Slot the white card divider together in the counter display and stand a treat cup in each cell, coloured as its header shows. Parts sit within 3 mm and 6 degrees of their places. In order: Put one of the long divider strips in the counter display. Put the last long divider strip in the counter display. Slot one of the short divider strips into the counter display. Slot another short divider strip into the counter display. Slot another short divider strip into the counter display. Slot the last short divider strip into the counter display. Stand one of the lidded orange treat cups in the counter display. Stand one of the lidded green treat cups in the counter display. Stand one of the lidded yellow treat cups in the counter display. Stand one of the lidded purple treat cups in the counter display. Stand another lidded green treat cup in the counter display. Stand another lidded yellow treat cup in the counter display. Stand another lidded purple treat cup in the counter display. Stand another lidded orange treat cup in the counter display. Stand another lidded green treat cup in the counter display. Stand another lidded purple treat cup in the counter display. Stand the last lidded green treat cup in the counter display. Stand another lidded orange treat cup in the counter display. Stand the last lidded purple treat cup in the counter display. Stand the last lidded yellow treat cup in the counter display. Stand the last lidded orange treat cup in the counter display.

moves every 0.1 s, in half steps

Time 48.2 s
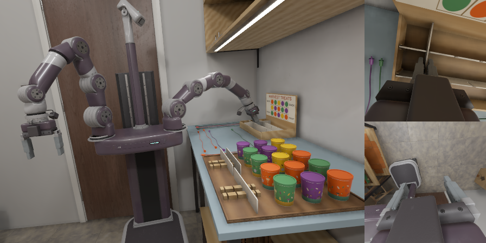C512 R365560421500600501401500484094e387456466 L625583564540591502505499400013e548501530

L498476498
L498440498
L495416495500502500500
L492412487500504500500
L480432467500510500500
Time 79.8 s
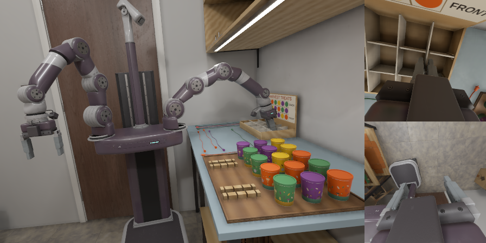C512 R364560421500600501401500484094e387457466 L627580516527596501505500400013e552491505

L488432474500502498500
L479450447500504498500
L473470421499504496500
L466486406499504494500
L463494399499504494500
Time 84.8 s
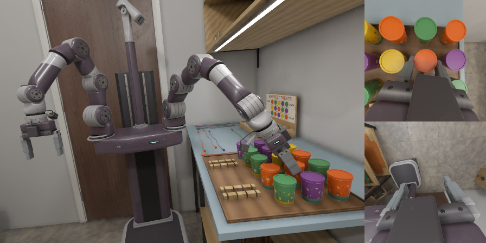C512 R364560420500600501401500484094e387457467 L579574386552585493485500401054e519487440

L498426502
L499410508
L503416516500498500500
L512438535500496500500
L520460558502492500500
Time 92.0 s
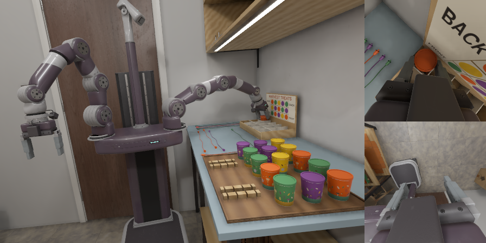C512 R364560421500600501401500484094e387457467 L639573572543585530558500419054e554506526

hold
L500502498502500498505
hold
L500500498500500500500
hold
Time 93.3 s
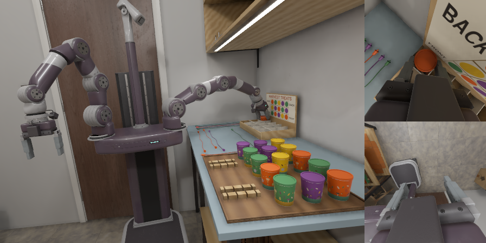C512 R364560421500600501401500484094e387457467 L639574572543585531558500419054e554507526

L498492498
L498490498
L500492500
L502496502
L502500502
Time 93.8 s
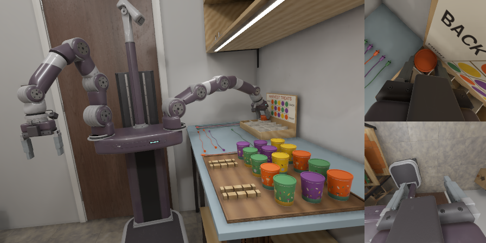C512 R364560421500600501401500484094e387457467 L640573573543585531558500419054e554507526

L500506500
hold
L500502498500500500506
hold
hold
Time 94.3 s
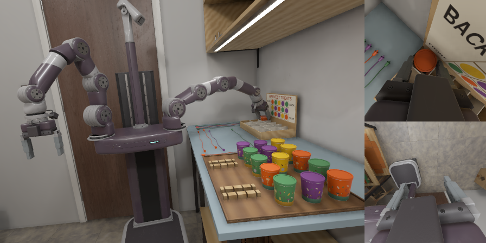C512 R364560421500600501401500484094e387457467 L640574573543585531558500419060e555508526

hold
hold
hold
hold
L498496500500500500492
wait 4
L498492498
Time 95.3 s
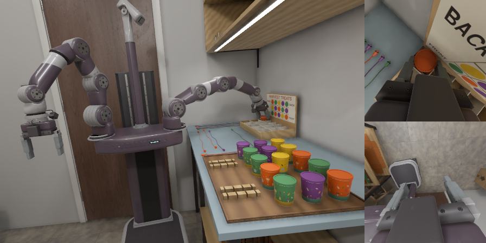C512 R364560421500600501401500484094e387457467 L640574573543585531558500419054e555508526

L498490498
L497492496
L495496495
L495500495
L497504496
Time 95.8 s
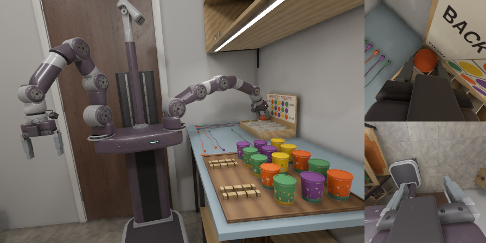C512 R364560421500600501401500484094e387457467 L639574572543585531558500419054e554506526

L500504498
L500502498500500500506
hold
hold
hold
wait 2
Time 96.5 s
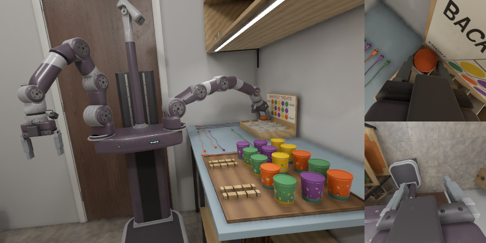C512 R364560421500600501401500484094e387457467 L639574572543585531558500419060e555507526

L484468490
L472442478
L460438456500502500500
L455454435500506500500
L453474414500508502500
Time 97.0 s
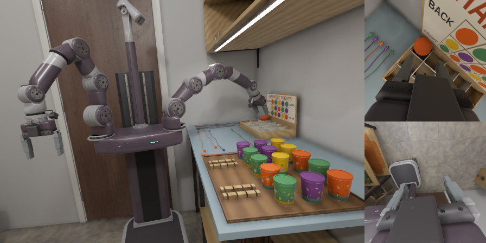C512 R364560421500600501401500484094e387457467 L631563562544585530556500417060e548490520

L455492402500510502500
L454500396498512502500
L452500394498512502500
L450498395499510504500
L450498395499510504505
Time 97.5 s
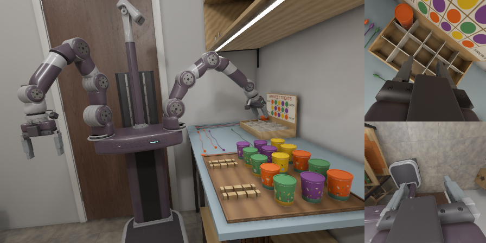C512 R364560421500600501401500484094e387457467 L619563535545585526548501412060e538476507

L452500396498512502500
L452500396498512502500
L450500395498512502500
L450502395498512502500
L452502394498512502500
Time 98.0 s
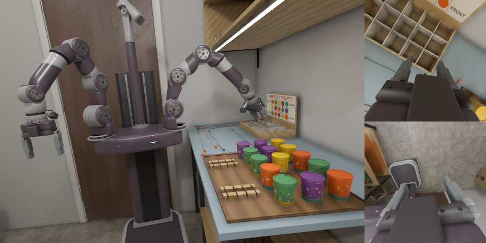C512 R364560421500600501401500484094e387457467 L607563507547586521538501408065e527470495

L452502396498510502500
L450500397499512504500
L450500395498512502500
L450502395498512502500
L452502396498512502500
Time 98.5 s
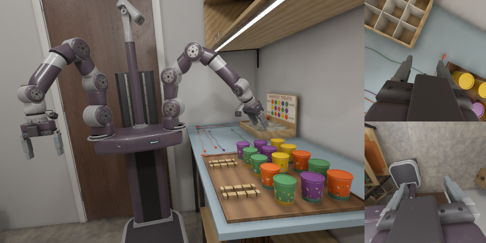C512 R364560420500600501401500484094e387457467 L595563483548586516530501405065e518468486

L452500396498512502500
L450500397496512503500
L450502395497512505500
L450502397499512504500
L452502396498512502500
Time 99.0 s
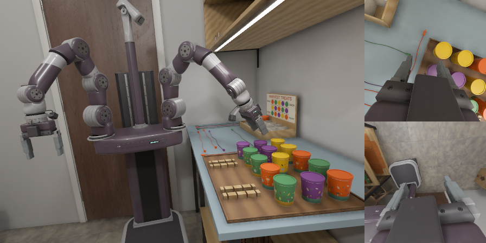C512 R364560420500600501401500484094e387457467 L582563453548587510519502402065e512468477

L450500397498512502500
L450500397498512502500
L452500396498512502500
L452502396498512502500
L450502397498512502500
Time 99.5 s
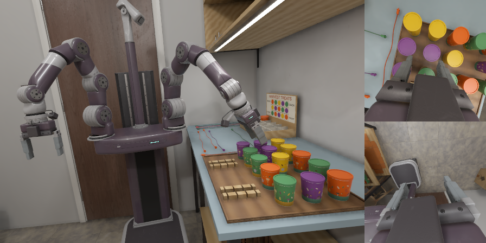C512 R364560420500600501401500484094e387457467 L569564426548588506509502400065e509470466

L450500397498512502500
L453502402498510502500
L460508419498506502500
L470512440498504500500
L482508466
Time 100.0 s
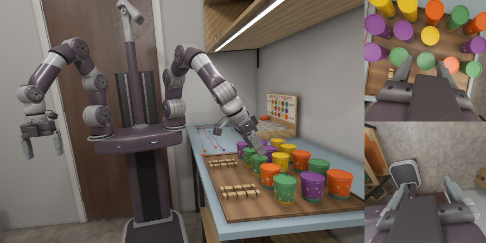C512 R364560420500600501401500484094e387457467 L559566405547588503503502400065e507475454

L494502489
hold
hold
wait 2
L501498504
L501498506
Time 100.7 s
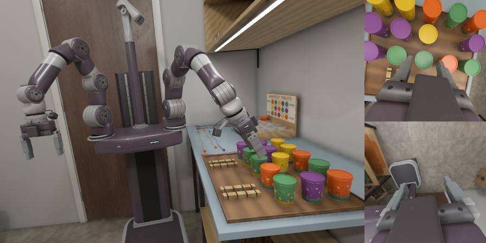C512 R364560420500600501401501484094e387457467 L559566404547588502503501400065e507475453

hold
hold
hold
L500518502498500500500
L500536502498500502500
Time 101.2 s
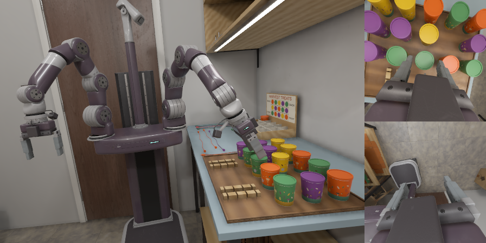C512 R364560420500600501401501484094e387457467 L559567404547588502503500400065e507476453

L498538502
L498530500
L498520502
L500510502500500500487
hold
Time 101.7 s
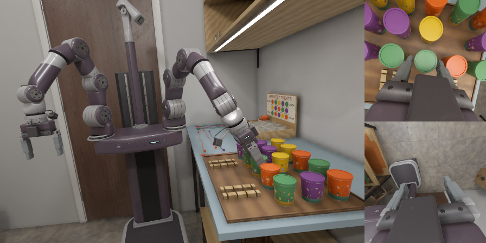C512 R364560420500600501401501484094e387457467 L559575405546589502503501400054e508479450

L500496502
hold
hold
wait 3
L498460500
L498424502
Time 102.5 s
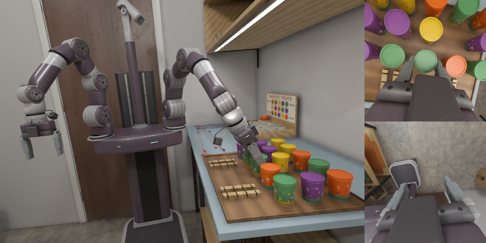C512 R364560420500600501401500484094e387457467 L559574405546589502503501400054e508478451

L501412508
L507420517500498500500
L518440534500496500500
L527462554500494500500
L539482579500490500500
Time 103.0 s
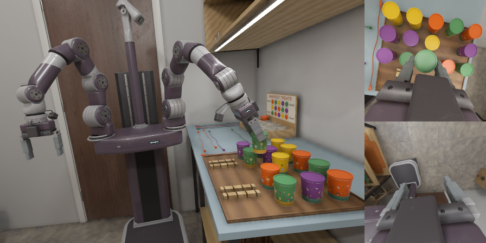C512 R364560420500600501401501484094e387457467 L563554411546589502505500400054e505469461

L549496597500488500500
L554502605502488498500
L554502605502488498500
L552502605502488500500
L554502605502488500500
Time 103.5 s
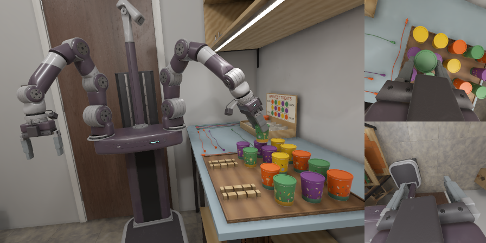C512 R364560420500600501401501484094e387457467 L575555435546589506514500401054e508466473

L554502605502486500500
L552504605500486500500
L551502603500488498500
L554502605502488498500
L554502605502486498500
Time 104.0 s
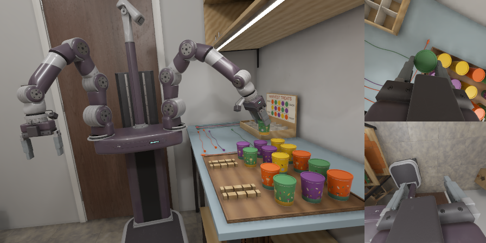C512 R364560420500600501401501484094e387457467 L591556465544589511526499403054e513465481

L554502605502486500500
L552502605502488500500
L552502605502488498500
L552502605502488498500
L554502605502488500500
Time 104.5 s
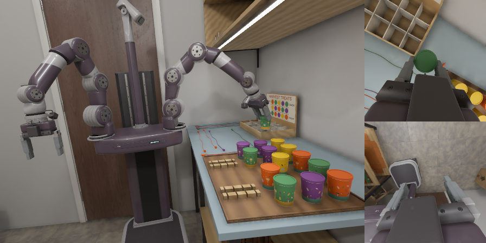C512 R364560420500600501401501484094e387457467 L604557492543589516537499407054e523468489

L554502605502488500500
L551502603502486498500
L551502603502486498500
L552502605502488498500
L552502605502488498500
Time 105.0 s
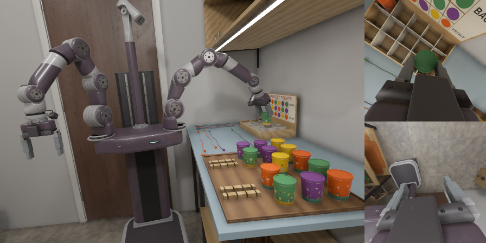C512 R364560421500600501401501484094e387457467 L619558520541589521547500412054e535474500

L551502603502488498500
L551502603502488498500
L551502601502488498500
L550504593502490500500
L546508582502492500500
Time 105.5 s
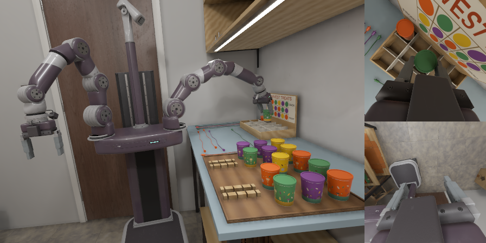C512 R364560421500600501401501484094e387457467 L633559547538589525556500417054e548488512

L536510557
L524508533502498498500
L512502514
hold
hold
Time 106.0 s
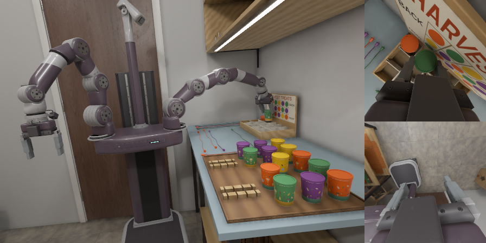C512 R364560421500600501401500484094e387457467 L638561555538589527558500418054e553497517

hold
hold
hold
L497498496
L497498494
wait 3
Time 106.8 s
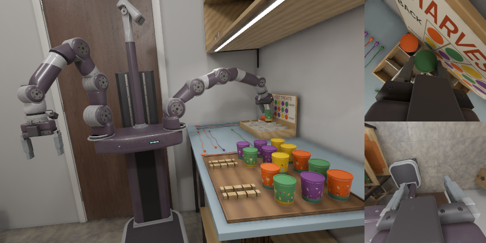C512 R364560421500600501401500484094e387457467 L638562555538589527558500418054e553497517

L500522502
L503546504
L503552504
L503542504
L500526502
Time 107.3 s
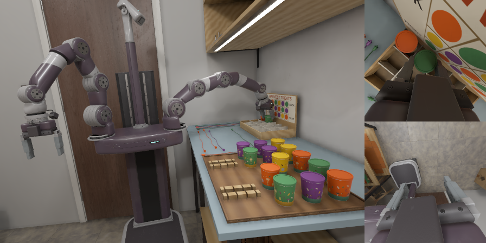C512 R365560421500600501401500484094e387457467 L639572556538589527558500418054e555502518

L500514500
L498508500
L498506500500498500506
hold
L500500498
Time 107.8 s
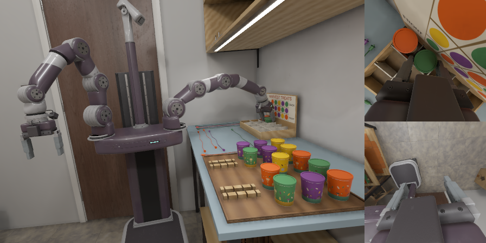C512 R364560421500600501401500484094e387457467 L640575556538589527558500419060e555504518

hold
L498498498
hold
hold
hold
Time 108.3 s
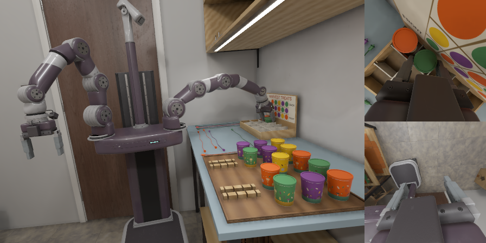C512 R364560421500600501401500484094e387457467 L640575556538589527558500419060e555504518

L486468490
L472442476500502498500
L464438453500504498500
L462454431500506500500
L465474409500508502500
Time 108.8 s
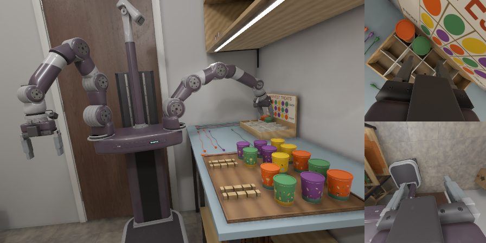C512 R364560421500600501401500484094e387457467 L632564545540588526556500417060e548490513

L467492396500510502500
L468498392500510502500
L466498390498510502505
L465500388498510500500
L465500388498512500500
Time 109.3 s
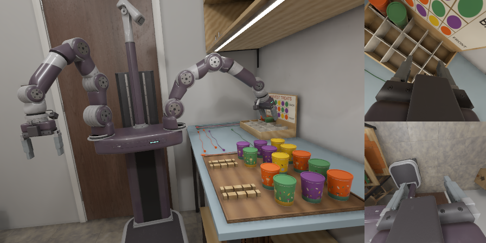C512 R364560421500600501401500484094e387457467 L625564519541588523549500413065e540480499

L466498390498512500500
L468498390498512502500
L466500390500510502500
L466502390500510500500
L466500390498512500500
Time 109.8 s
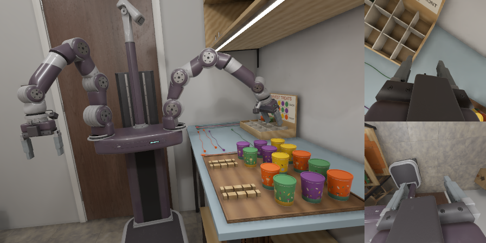C512 R364560420500600501401500484094e387457467 L615564488543588519539501408065e534476487

L466500390498512502500
L466500390498512500500
L466500390498510500500
L466500390498510500500
L466498390498512500500
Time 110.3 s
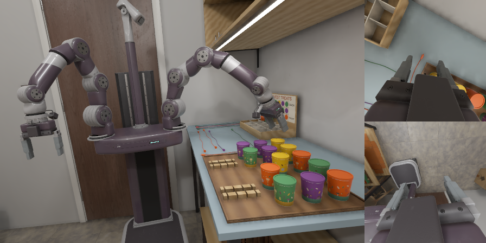C512 R364560420500600501401500484094e387457467 L607564459545588515530501405065e529475476

L466500390500512502500
L466500390500512502500
L466502390498512500500
L467502396498510500500
L472506413498506500500
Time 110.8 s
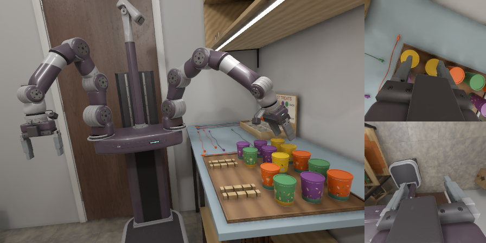C512 R364560420500600501401500484094e387457467 L598565431546588511521501402065e526478463

L479512435
L488508465
L494502489
hold
hold
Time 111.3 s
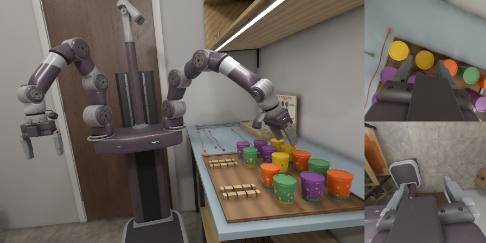C512 R364560420500600501401500484094e387457467 L596566425546588510520501402065e525480458

hold
hold
L499498504
hold
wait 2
L500516502
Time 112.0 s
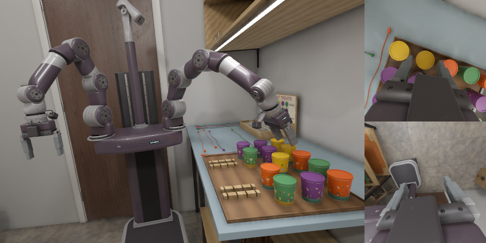C512 R364560420500600501401500484094e387457467 L596566425546588510520501402065e525480459

L500534500
L500536500
L500528500
L498518502498500500500
L498510502498500500487
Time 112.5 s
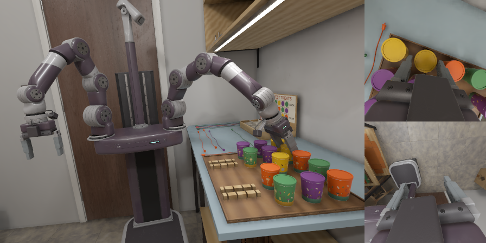C512 R364560420500600501401500484094e387457467 L597574425545589510520500402065e528484457

hold
L498498502
hold
hold
L498462500
L498428502
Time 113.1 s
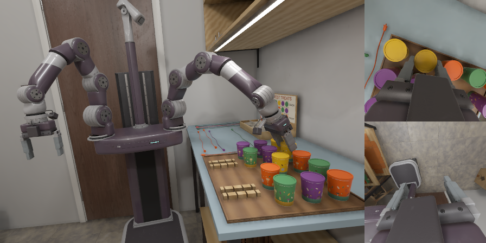C512 R365560420500600501401500484094e387457467 L596570425545589509520500402054e527483457

L499414506
L502420512
L510438527500496500500
L516460548502494500500
L524480571502492500500
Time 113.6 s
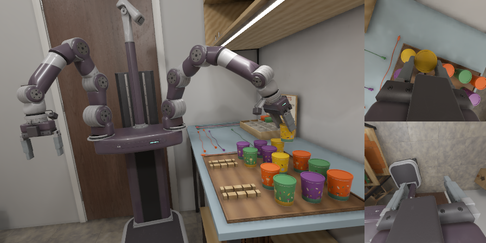C512 R364560420500600501401500484094e387457467 L599554432545589511523500403054e523475464

L531494590500490500500
L535502600500490500500
L535504602500490500500
L535502602500488498500
L535502604502488498500
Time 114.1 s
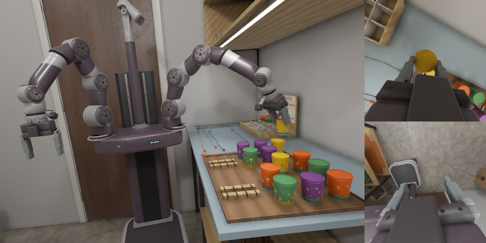C512 R364560420500600501401501484094e387457467 L609555459544589514532499405054e527473474

L535502604502488500500
L535504604500488500500
L535504602500488500500
L535504602502490498500
L535502602502490498500
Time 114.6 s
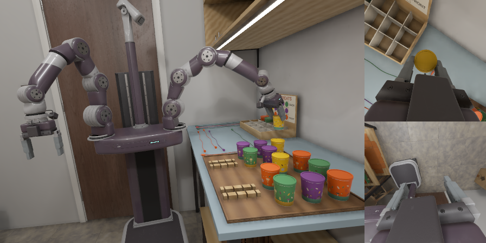C512 R364560420500600501401501484094e387457467 L618557486542589519541500409054e532474484

L535504604502488500500
L535502604502488500500
L535504602502488498500
L535502602502488498500
L535502602502488498500
